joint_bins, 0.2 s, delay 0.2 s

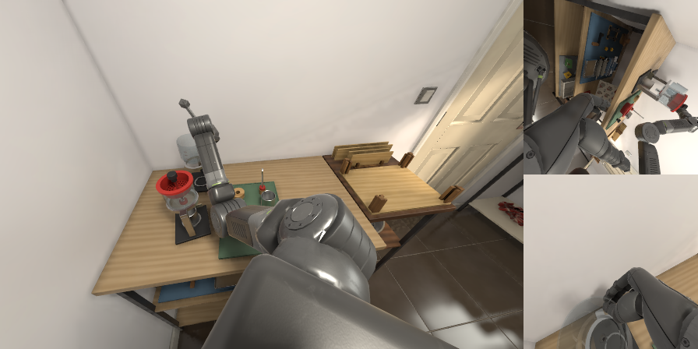R joints 46 13 29 83 -25 -76 72, 587 -569 1096, 71 -2 -70, -10 -99 -7, 0, tips 16 40 124, 21 51 125, 4 51 124, -13 48 121, -28 49 110. L joints -18 29 -13 115 100 -59 78, 257 47 950, -4 -91 41, -30 41 86, 96, tips 15 12 123, 21 -106 124, 4 -106 125, -13 -107 122, -28 -104 102. Torso joints 380. Base. Head -63 41. Camera 30 -76 1481, 35 -68 -65, -89 -46 0

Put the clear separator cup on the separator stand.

132 130 126 123 126 122 126 0 128 128 128 128 128 128 128 128 128 128 128 128 128 128 128 128 128 128 128 128 128 128 255 128 128 128 128 128 128 128 128 128 128 128 128 128 128 128 128 128 128 128 128 128
